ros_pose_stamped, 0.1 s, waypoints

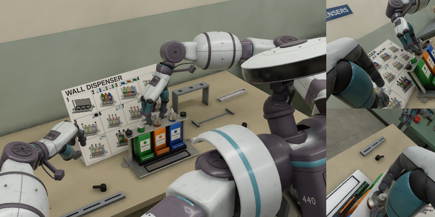R 618 140 968, -1 -1 -100, -32 95 0, 21, tips 21 29 153, 23 87 155, 9 54 93. L 504 451 1014, 42 -41 -81, -58 57 -58, 4, tips 21 -41 153, 24 -76 155, 8 -54 93. Base. Camera -383 575 1671, 77 -36 -52, -43 -90 -2
right_pose: {position: {x: 0.6177, y: 0.1401, z: 0.9679}, orientation: {x: 0.164, y: -0.986, z: 0.003, w: 0.004}}
right_gripper: {position: 0.0214}
right_thumb: {thumb_x: 0.0214, thumb_y: 0.0289, thumb_z: 0.1533}
right_index: {index_x: 0.0229, index_y: 0.0871, index_z: 0.1550}
right_middle: {middle_x: 0.0087, middle_y: 0.0542, middle_z: 0.0928}
left_pose: {position: {x: 0.5042, y: 0.4511, z: 1.0140}, orientation: {x: -0.366, y: 0.879, z: -0.282, w: 0.121}}
left_gripper: {position: 0.0042}
left_thumb: {thumb_x: 0.0211, thumb_y: -0.0406, thumb_z: 0.1530}
left_index: {index_x: 0.0235, index_y: -0.0762, index_z: 0.1554}
left_middle: {middle_x: 0.0080, middle_y: -0.0543, middle_z: 0.0926}
base: {forward: 0.0000, left: 0.0000, turn_left: 0.000}

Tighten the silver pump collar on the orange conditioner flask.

right_pose: {position: {x: 0.6180, y: 0.1392, z: 0.9691}, orientation: {x: 0.138, y: -0.990, z: 0.003, w: 0.005}}
right_gripper: {position: 0.0146}
right_thumb: {thumb_x: 0.0214, thumb_y: 0.0339, thumb_z: 0.1533}
right_index: {index_x: 0.0229, index_y: 0.0811, index_z: 0.1550}
right_middle: {middle_x: 0.0087, middle_y: 0.0543, middle_z: 0.0930}
left_pose: {position: {x: 0.5048, y: 0.4510, z: 1.0135}, orientation: {x: -0.366, y: 0.878, z: -0.282, w: 0.121}}
left_gripper: {position: 0.0050}
left_thumb: {thumb_x: 0.0213, thumb_y: -0.0411, thumb_z: 0.1530}
left_index: {index_x: 0.0234, index_y: -0.0760, index_z: 0.1553}
left_middle: {middle_x: 0.0080, middle_y: -0.0543, middle_z: 0.0927}
base: {forward: -0.0001, left: 0.0000, turn_left: 0.000}
